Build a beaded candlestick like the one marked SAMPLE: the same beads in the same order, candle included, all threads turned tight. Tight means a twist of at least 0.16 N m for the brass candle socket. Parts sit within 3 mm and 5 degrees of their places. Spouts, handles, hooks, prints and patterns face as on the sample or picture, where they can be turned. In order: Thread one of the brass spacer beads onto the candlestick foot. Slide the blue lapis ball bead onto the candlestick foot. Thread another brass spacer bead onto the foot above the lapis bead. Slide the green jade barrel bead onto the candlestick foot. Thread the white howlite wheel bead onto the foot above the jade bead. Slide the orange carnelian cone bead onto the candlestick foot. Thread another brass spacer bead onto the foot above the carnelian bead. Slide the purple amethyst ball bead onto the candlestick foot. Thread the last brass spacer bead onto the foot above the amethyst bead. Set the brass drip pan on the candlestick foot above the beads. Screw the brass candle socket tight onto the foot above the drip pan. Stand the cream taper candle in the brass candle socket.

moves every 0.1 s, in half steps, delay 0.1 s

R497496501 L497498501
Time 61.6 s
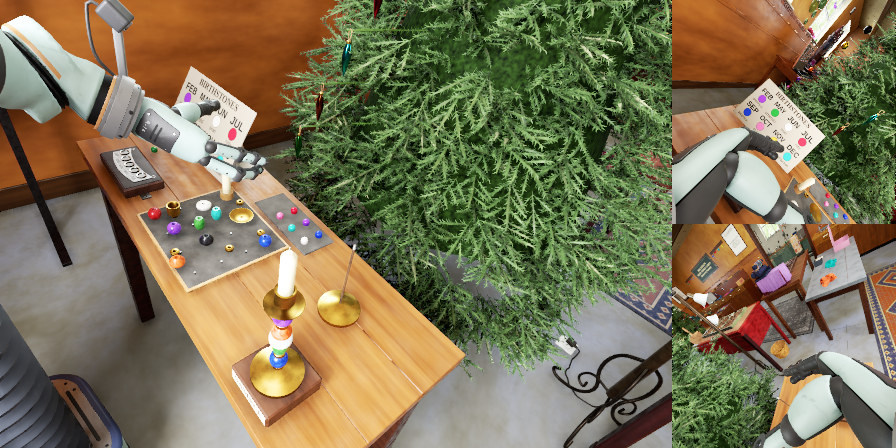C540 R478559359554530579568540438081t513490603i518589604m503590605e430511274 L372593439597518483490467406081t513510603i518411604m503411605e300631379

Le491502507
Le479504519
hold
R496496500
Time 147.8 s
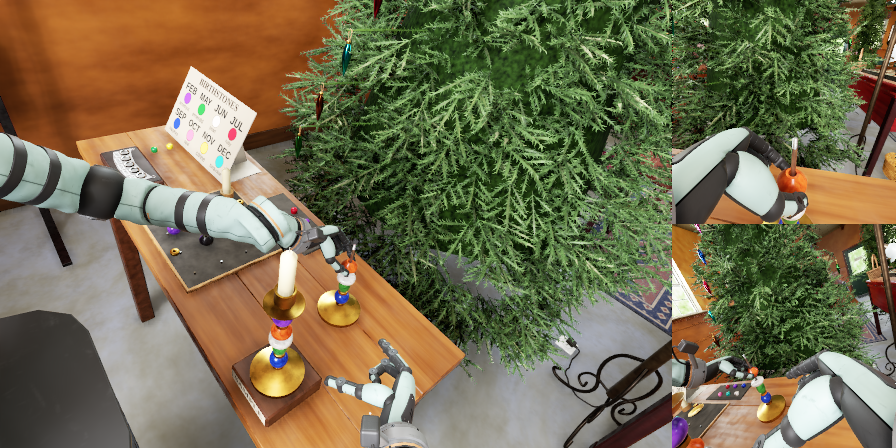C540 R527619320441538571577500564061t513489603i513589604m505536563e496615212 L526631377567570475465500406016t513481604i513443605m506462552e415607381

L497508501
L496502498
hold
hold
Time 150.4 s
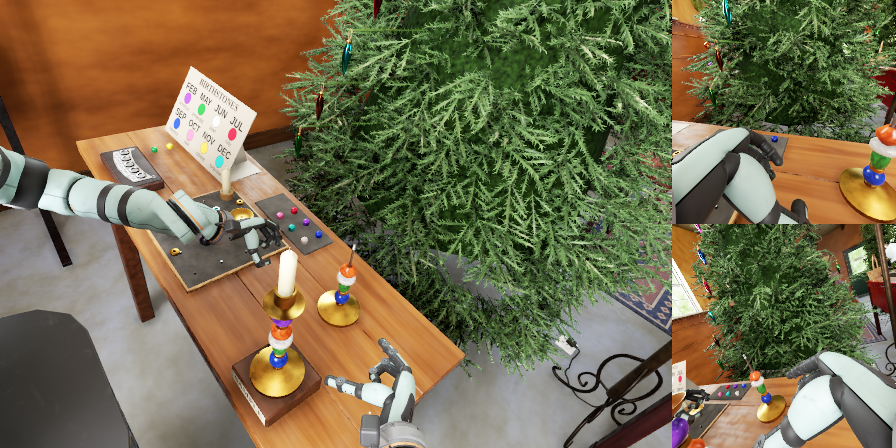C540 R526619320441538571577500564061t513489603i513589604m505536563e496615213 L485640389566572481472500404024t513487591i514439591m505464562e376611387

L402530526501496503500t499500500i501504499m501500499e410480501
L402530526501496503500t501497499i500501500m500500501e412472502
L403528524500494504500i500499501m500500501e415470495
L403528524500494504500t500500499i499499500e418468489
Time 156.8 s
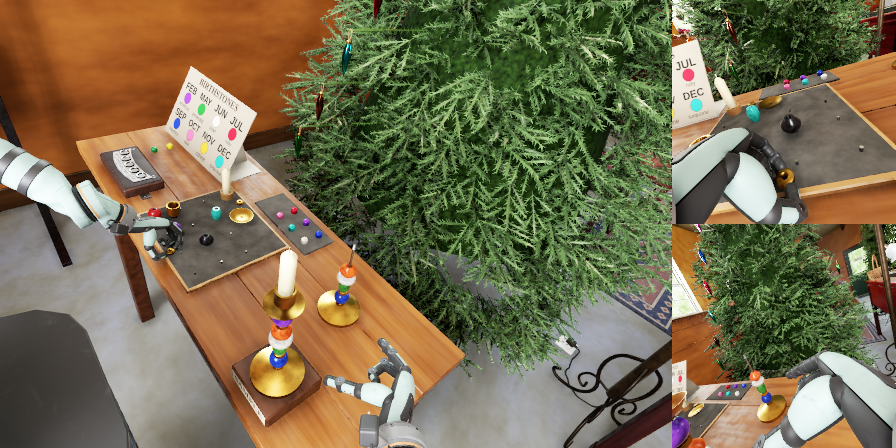C540 R526619320441538571577500564061t513489603i513589604m505536563e496615213 L432663403540588476449500414009t515477590i515447591m505463562e341585392

L499500497t500497500
Lt499499500i500501500
Lt499497498i500502498m500500498
Li500503498m500500497
L498498499t500496499i501505498
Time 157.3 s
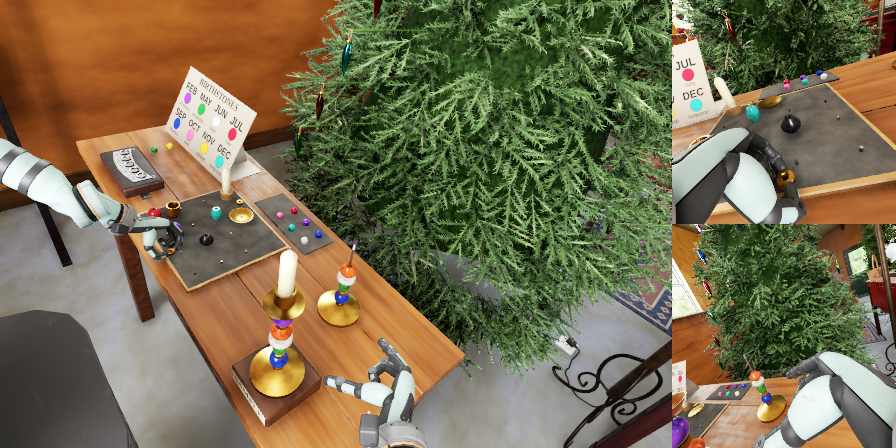C540 R526619320441538571577500564061t513489603i513589604m505536563e496615213 L432663403540588476449500414007t515475590i515448591m505463560e341585392

L498490499m500500497
L501478498t500498500e501482509
L513462495t500499499i500503499m500500497e506476516
L528454490t500499499e514478519
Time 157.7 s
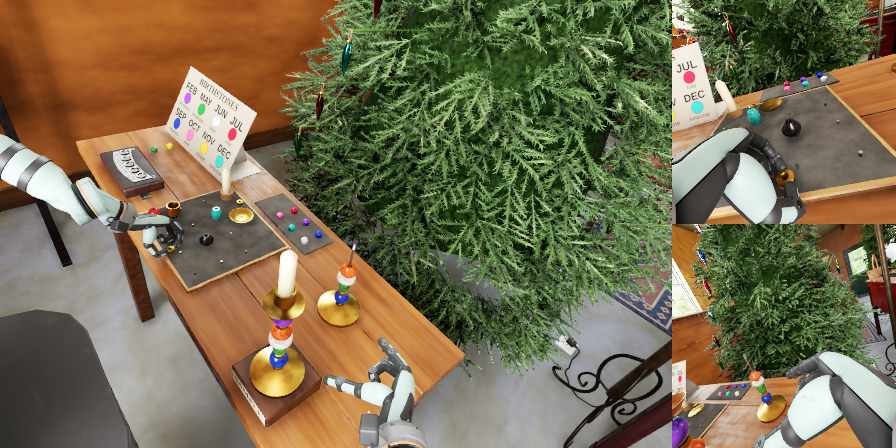C540 R526619320441538571577500564061t513489603i513589604m505536563e496615213 L434659403540588476449499414007t515475590i515449591m505463557e341582393

L553452483
L576454480
L586456478
L588456477
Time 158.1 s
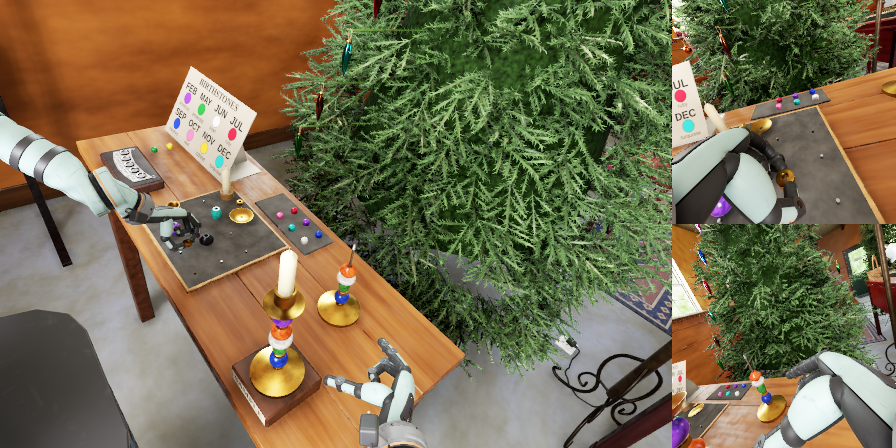C540 R526619320441538571577500564061t513489603i513589604m505536563e496615213 L448649399540588476449499414007t515475590i515449592m505463556e350584398

L587456474m500500501
L587454474t501498499i501504498m500499500e575524517
L586454476501500498500t501497499m500499499e581520515
L586454476t500498499e585518510
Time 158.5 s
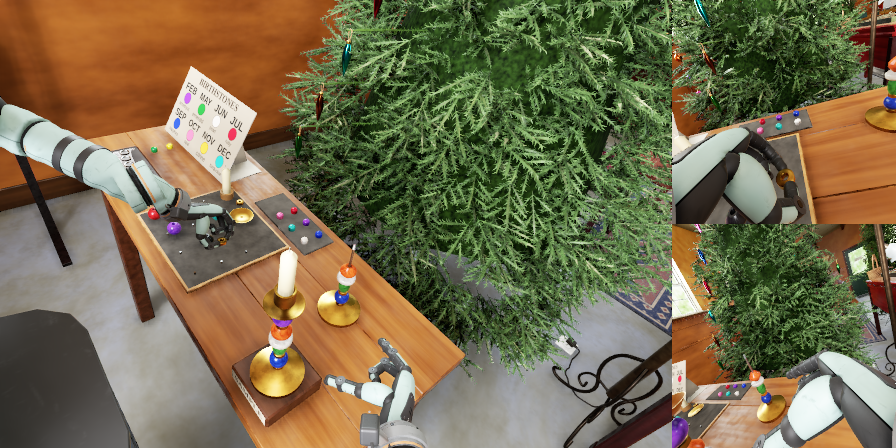C540 R526619320441538571577500564061t513489603i513589604m505536563e496615213 L468640394540588476449500414007t515475590i515449591m505463556e367589401

L588454477i500503499
L589454475t499499499
L586456476m500501501
L586454476t500499500
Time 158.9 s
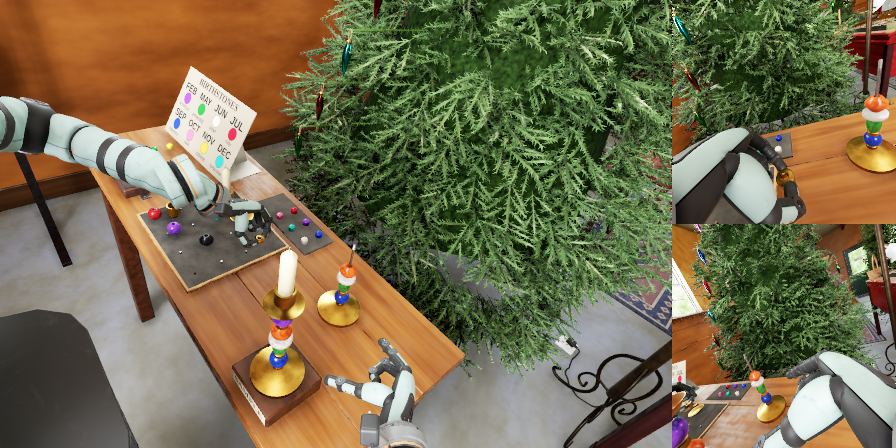C540 R526619320441538571577500564061t513489603i513589604m505536563e496615213 L488631389540588476449499414007t515475590i515449592m505463555e387592402

L586454476
L586454476t500498499e594486488
L586454476
L584456477t500497498i501504498m500499499
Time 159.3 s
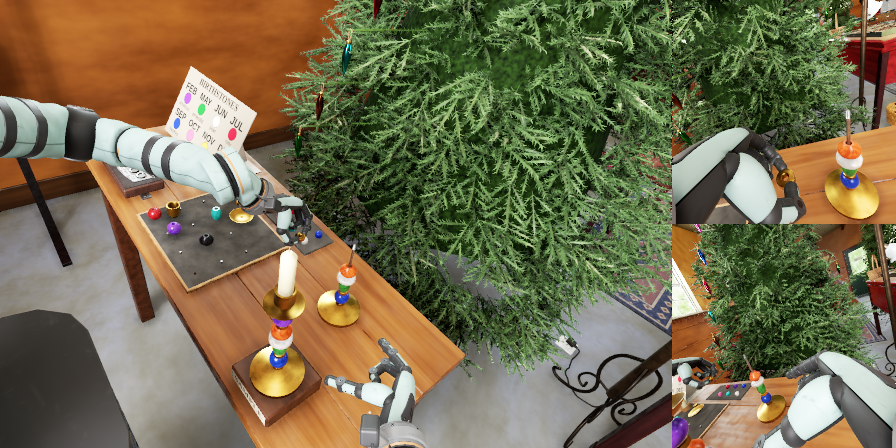C540 R527619320441538571577500564061t513489603i513589604m505536563e496615212 L508622383540588476449500414007t515475590i515449592m505463556e407590399

L572462478t500497499i501505498m500499498
L560466482
L540474489m500500498
L522484494t500496499
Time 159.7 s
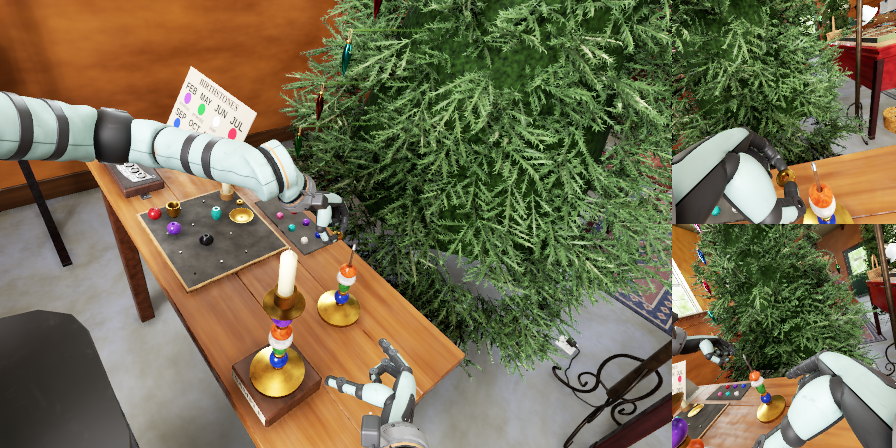C540 R527619320441538571577500564061t513489603i513589604m505536563e496615212 L521615380540588476449499414007t515475590i515449592m505462554e421586394

L510492498t500497499
Lt500498499i500503499m500500501
Lt500499499i500502499m500500502
Lm500500503
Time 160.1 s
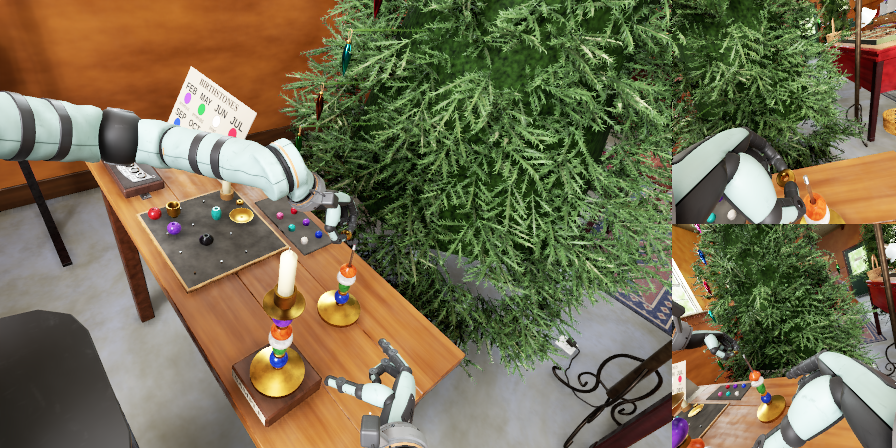C540 R527619320441538571577500564061t513489603i513589604m505536563e496615212 L523614379540588476449500414007t515475591i515449592m505463554e423586393

L496496500
hold
L501498498
L509500493
L516500487
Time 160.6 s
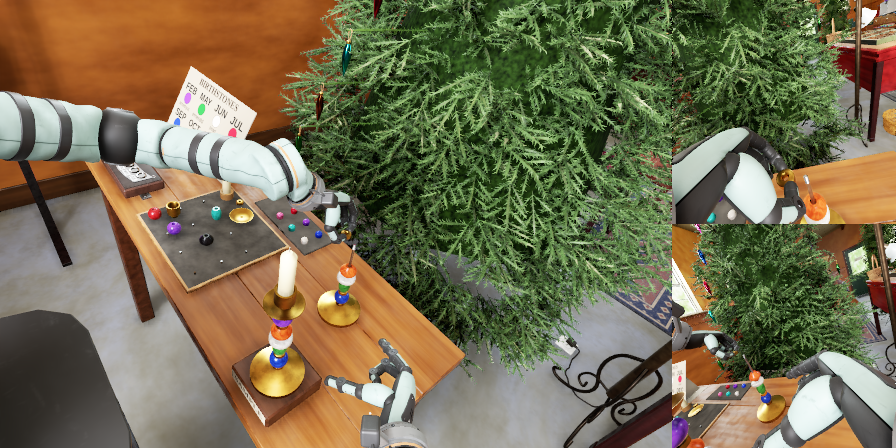C540 R527619320441538571577500564061t513489603i513589604m505536563e496615212 L524615379540588476449500414007t515475590i515448592m505463556e424586393

L517498485
L511498489
L504500495
L498502499
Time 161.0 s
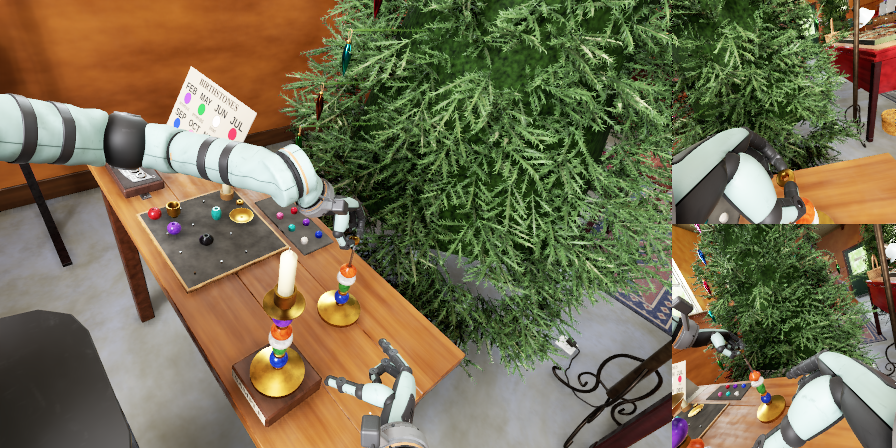C540 R527619320441538571577500564061t513489603i513589604m505536563e496615212 L527615377540588476449500414007t515475590i515448592m505463556e427586390

L496504500
L496504500
L498504499
L498504499
